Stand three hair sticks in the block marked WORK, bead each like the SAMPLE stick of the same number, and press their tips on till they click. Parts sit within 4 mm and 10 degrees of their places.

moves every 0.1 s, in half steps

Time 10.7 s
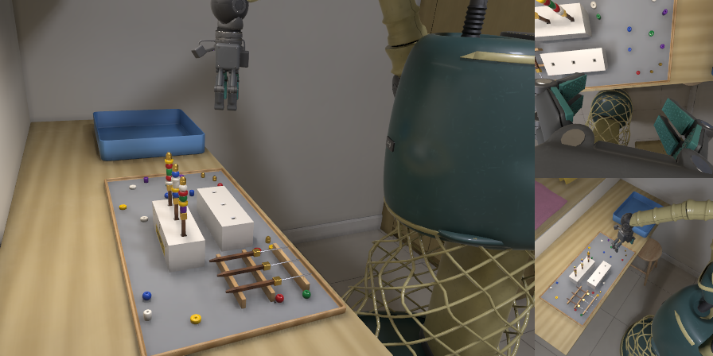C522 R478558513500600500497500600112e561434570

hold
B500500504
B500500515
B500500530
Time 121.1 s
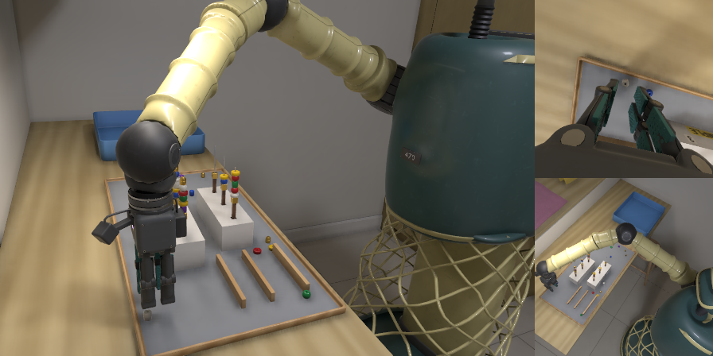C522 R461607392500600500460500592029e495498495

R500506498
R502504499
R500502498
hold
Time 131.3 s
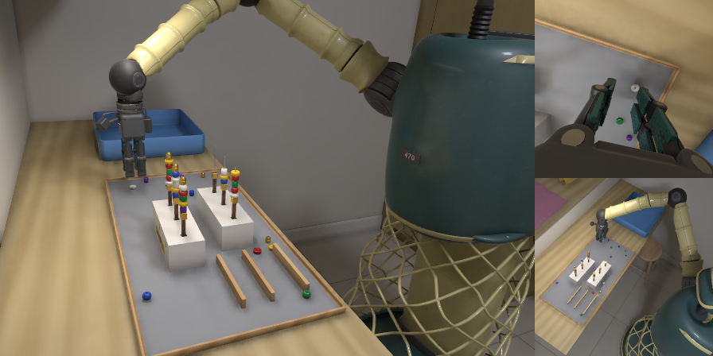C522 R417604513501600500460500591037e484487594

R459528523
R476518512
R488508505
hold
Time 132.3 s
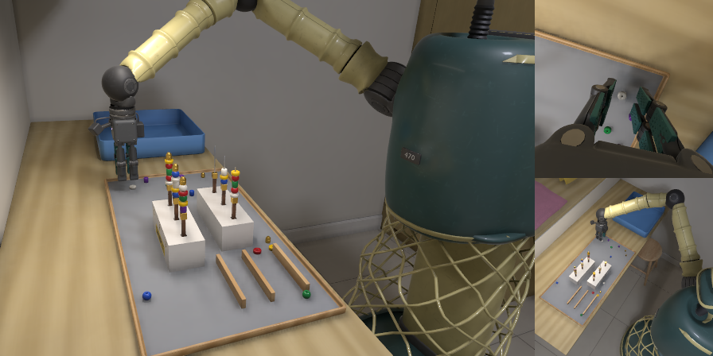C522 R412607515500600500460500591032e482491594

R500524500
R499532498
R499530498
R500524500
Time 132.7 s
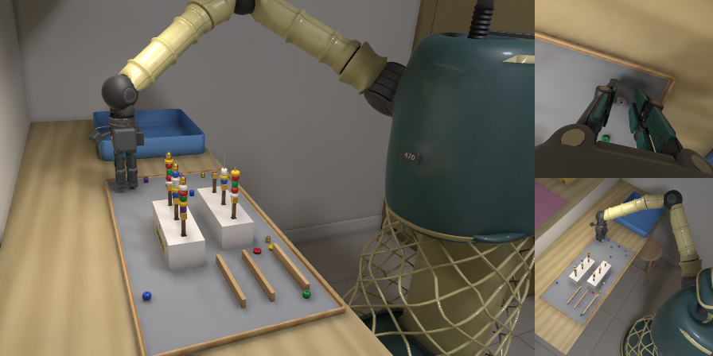C522 R412614515500600500459500591029e480493592

R502514500
R502508500
Re499506506
hold
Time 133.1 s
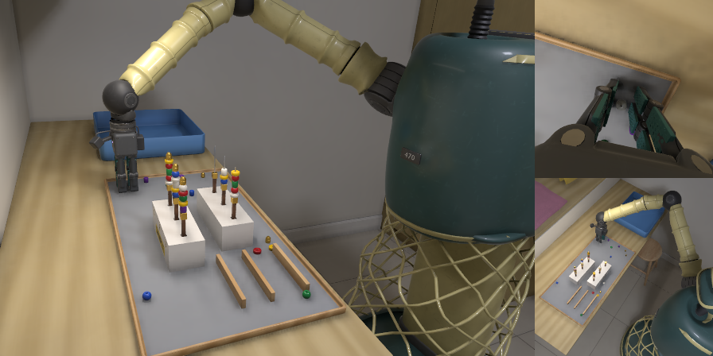C522 R412616515500600500460500591029e480495592

hold
R500498498500500500471
hold
hold
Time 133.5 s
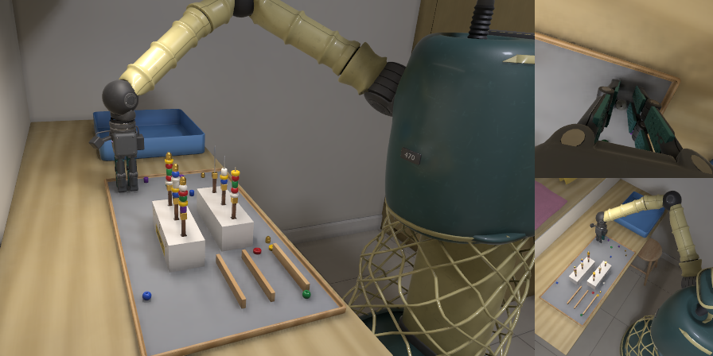C522 R412616515500600500460500591017e480495592

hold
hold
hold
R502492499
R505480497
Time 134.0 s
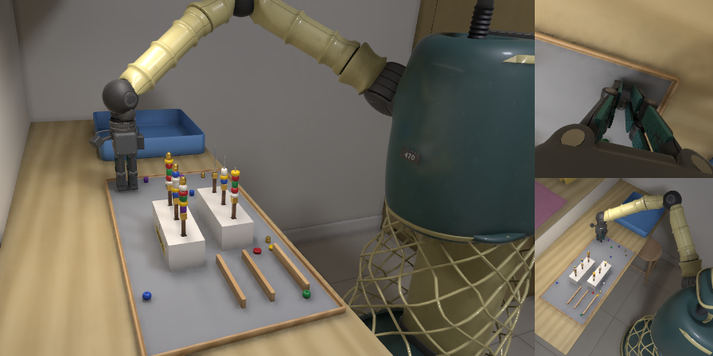C522 R412615515500600500460500591017e480495592

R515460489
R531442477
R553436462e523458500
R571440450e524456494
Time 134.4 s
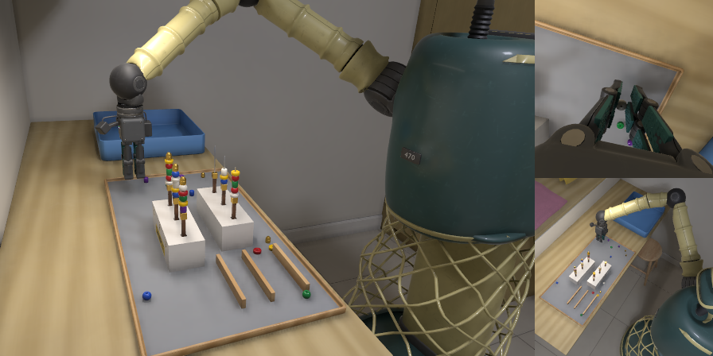C522 R420603509500600500460500591018e484487592

R576444445e526452486
R577444443e527452482
R578442446e527454484
R578442446e527454482
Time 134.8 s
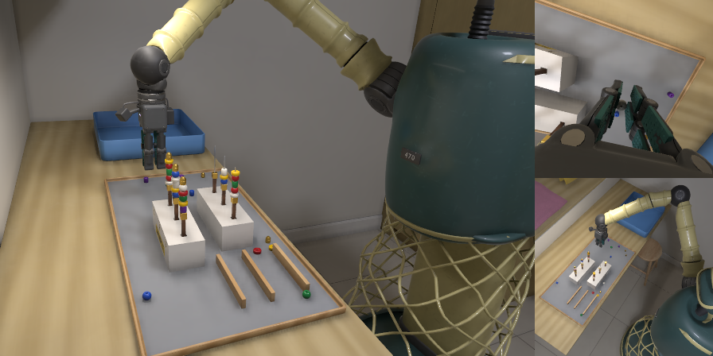C522 R437591498499600500460499591017e490477589

R577442443e528456478
R577444441e529458474
R577444443e529458474
R578442444e531458475
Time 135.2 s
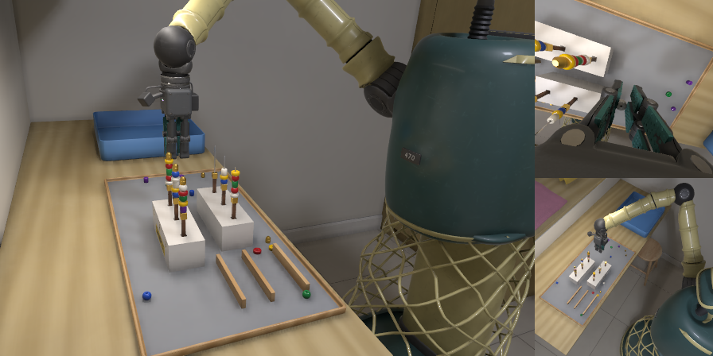C522 R453579486500600500460499591017e496467584

R578444444e531460475
R577446443e530462473
R576460445e525468467
R571476448e522474464
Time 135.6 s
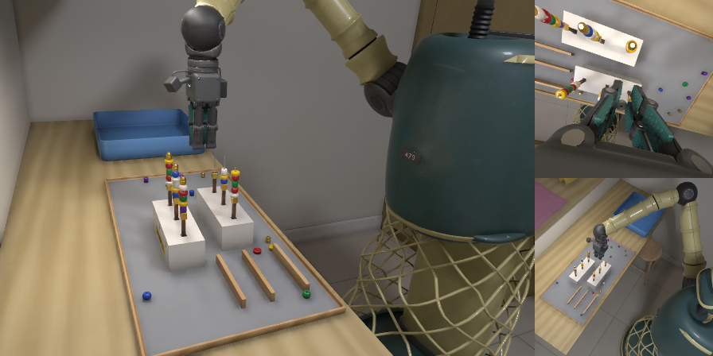C522 R470569474500600501460499591017e503458577

R558494457e515482467
R541502467e508490475
R523508483
R508508494
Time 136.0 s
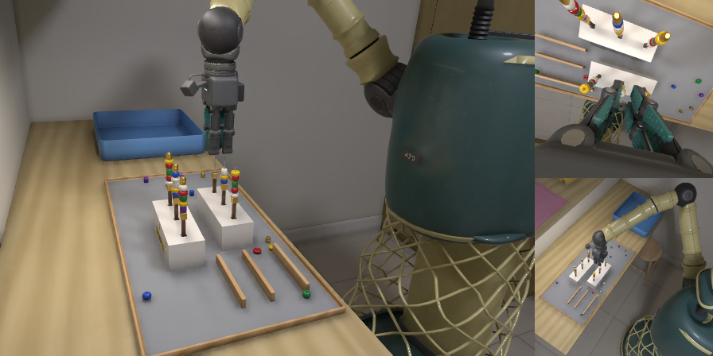C522 R478570468500600501460500591017e506456571

R500506498
R500506500
hold
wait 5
R500502500
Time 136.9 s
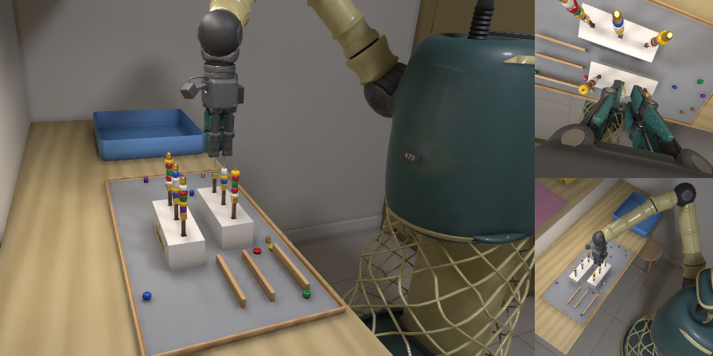C522 R478571468500600500460500591017e505456571

R500504500
R500506500
R500506498
R502506499
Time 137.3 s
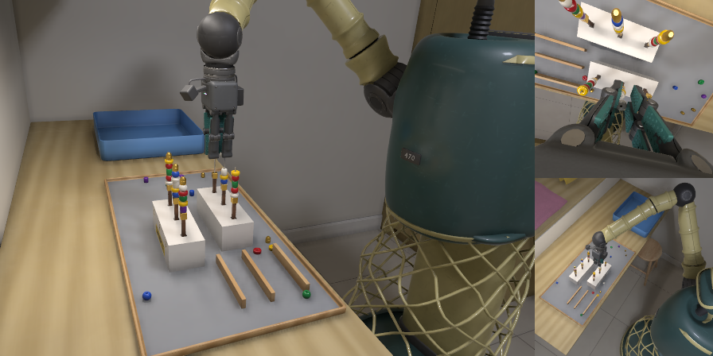C522 R477572469500600500460500591017e505456570

R502506500
R500508500
R500508500
R500510500
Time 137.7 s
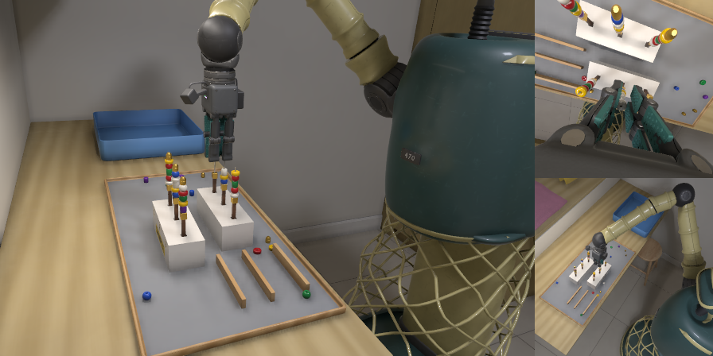C522 R478574469500600500460500591017e504457570

R500510500
R500510500
R500510500
R500510500
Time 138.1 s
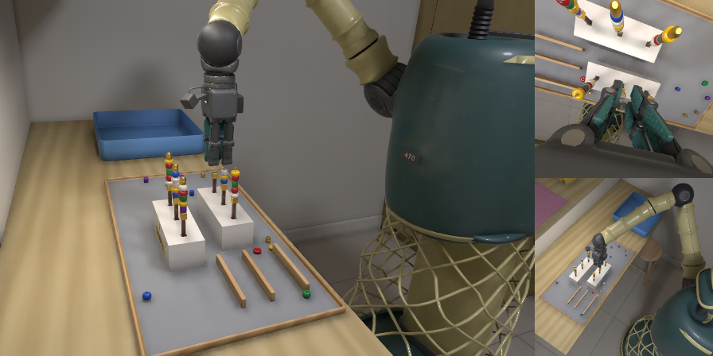C522 R478576469500600500459500591017e504457569

R500508500
R500508500
R502510499
R502510499e492506500
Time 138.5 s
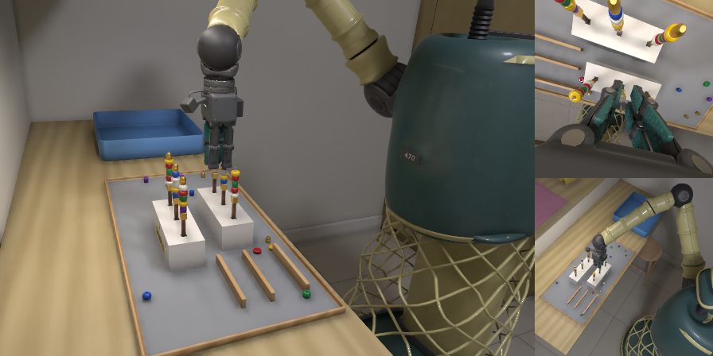C522 R478578469500600500460500591017e503458568

R500508500500500500512
hold
hold
hold
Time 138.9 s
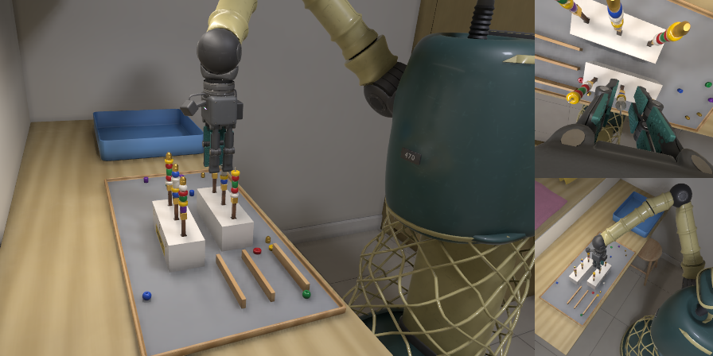C522 R477579469500600500460500591029e502458568

hold
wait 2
R502492499
R500480498
R499456496
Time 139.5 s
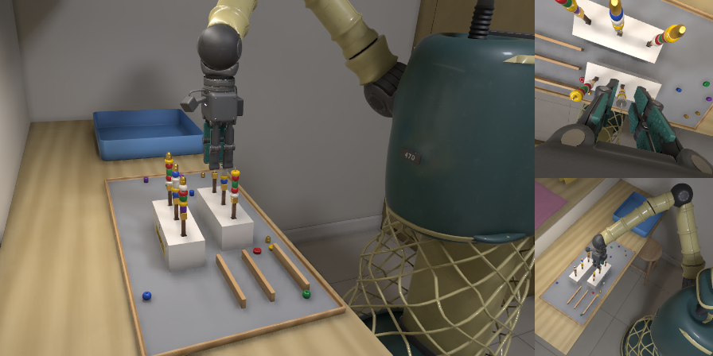C522 R477576468500600500459500591029e503458568

R497440487
R487446455e505494479
R477466420500500500500e491508440
R468484399e485516416
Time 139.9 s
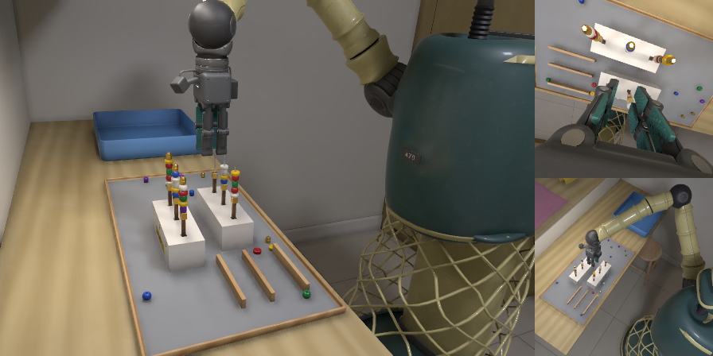C522 R474566457500600500460500591029e504457563

R467492396e484520409
R468492399e484524409
R470492399e488528410
R469496395e490532409
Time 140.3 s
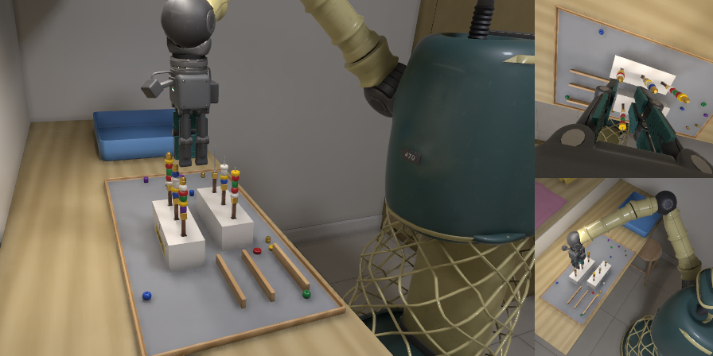C522 R467564435501600501460500591029e501462544

R469500395e491536407
R472522406e489542413
R477550422e485548422
R482580442e481552435
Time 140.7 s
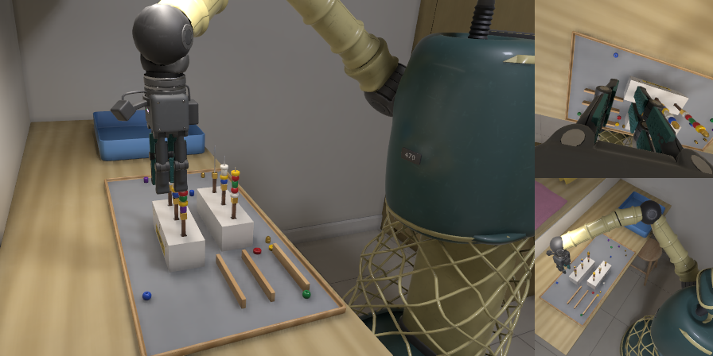C522 R461571416501600501460500592029e498471524

R486596457e480554447
R490602466e481556454
R491600469e482556456
R491596471e484554459
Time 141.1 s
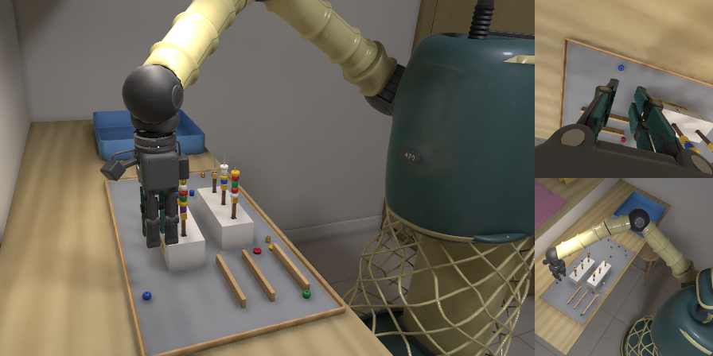C522 R459592408501600500460500592029e494483513

R490588473e487552462
R493570480e491542471
R495550486e493532480
R498530493
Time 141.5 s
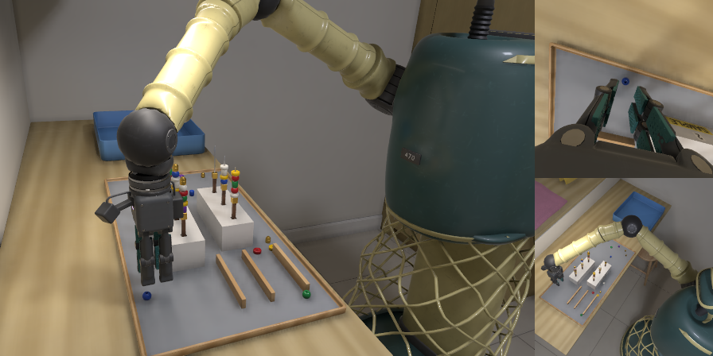C522 R458606404501600500460500592029e492493506

R499514496
R500506498
R500502500
hold
hold
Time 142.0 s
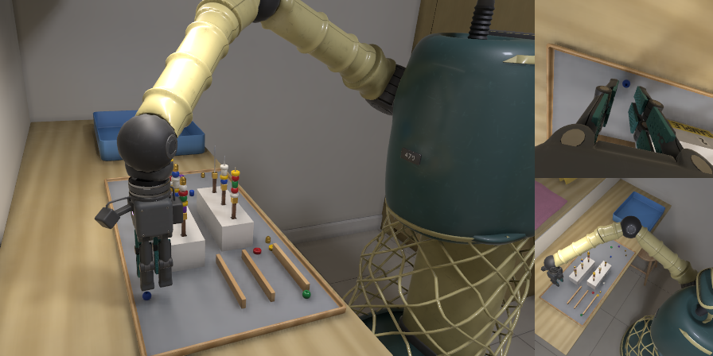C522 R457607404500600500460500592029e492494505

hold
hold
R500506500500500500497
R500512500
R500524500
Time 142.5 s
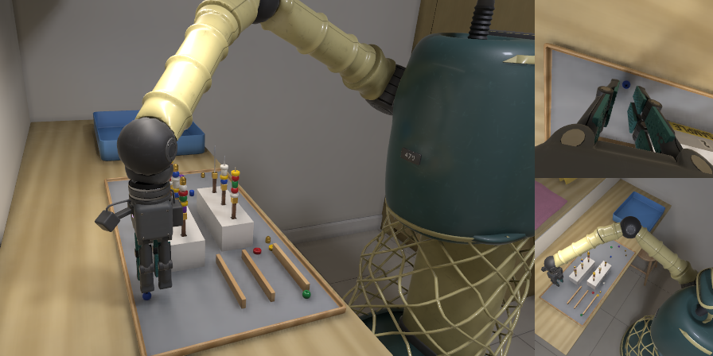C522 R457609404500600500460500592026e491495505

R500530500
R502530500
R500524500
R500516500
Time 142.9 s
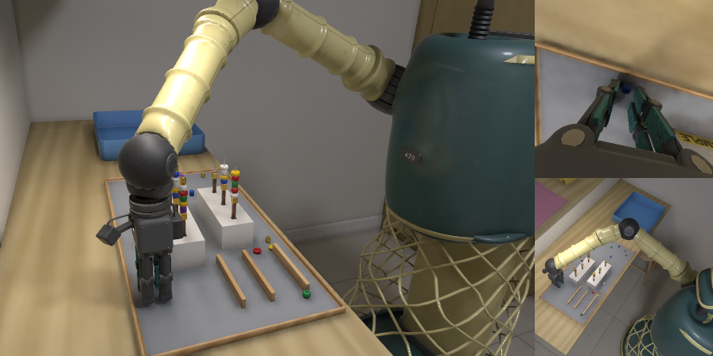C522 R457615404500600500460500592026e491498503

R500508500
R502502500
R502500500500500502474
hold
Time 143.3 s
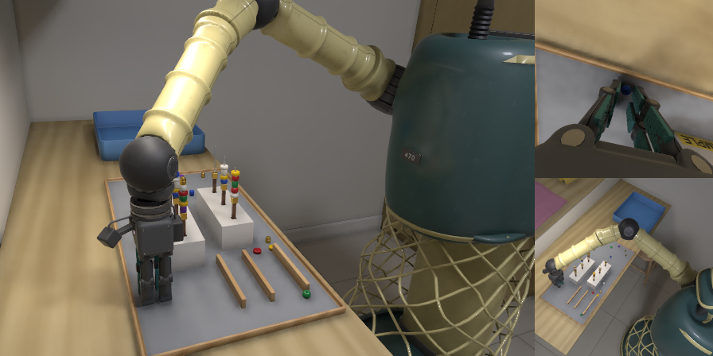C522 R457616404500600500460500592014e491498503

R500498500500500500500
hold
R500500500
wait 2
R502492500
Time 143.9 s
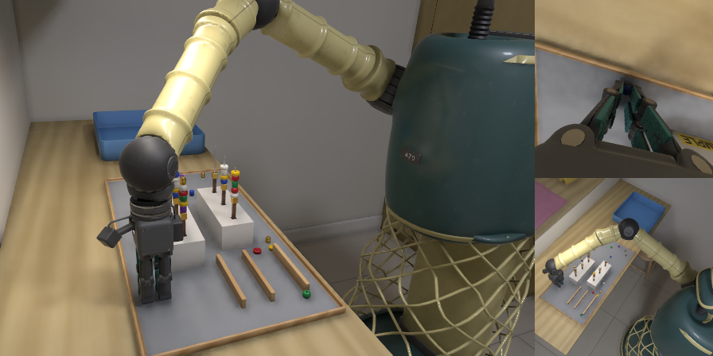C522 R457616404500600500460500592014e491498503

R502480500e498494508
R503454505
R505430514
R509410523
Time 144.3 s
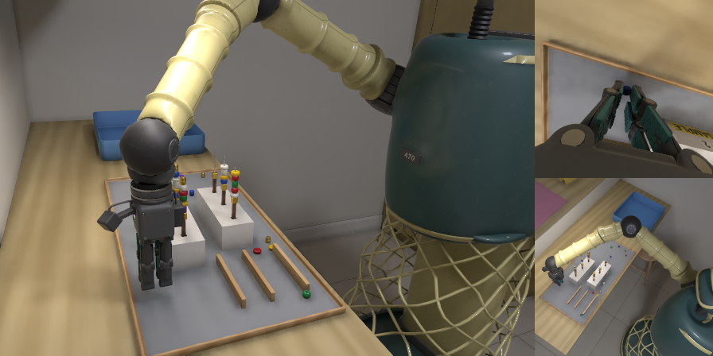C522 R458607405500600500460500592014e492493506

R514402533e513438547
R516398535e513438553
R513398536e516440552
R516398535e520442551
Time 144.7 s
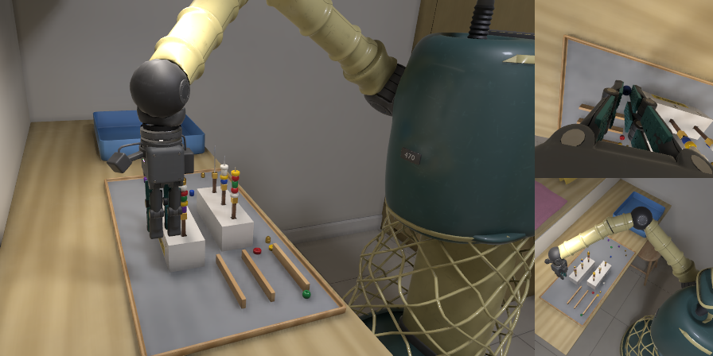C522 R461585412499600499460500591014e495479517

R515400537e520446553
R521410549e520446559
R525428564e519448571
R532460583e516454581
